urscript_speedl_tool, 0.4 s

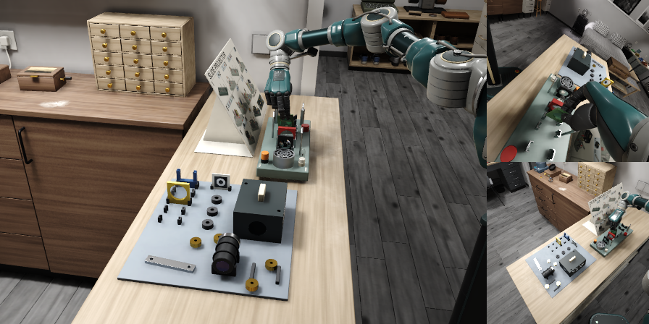R 142 561 1307, 13 99 -6, -19 -3 -98, 0, tips 14 39 124, 22 53 126, 7 54 126, -10 43 56, -22 42 51. Base. Camera 695, 1 49 87, 100 -2 0

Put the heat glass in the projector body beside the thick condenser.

speedl(in_tool([0.011, -0.001, 0.006, -0.02, -0.22, -0.01]), a=5)
rq_move(255)
set_thumb([0.000, 0.000, 0.000])
set_index([0.000, 0.000, 0.000])
set_middle([0.000, 0.000, 0.000])
set_ring([0.000, 0.000, 0.000])
set_little([0.000, 0.000, 0.000])
set_base([0.000, 0.000, 0.000])
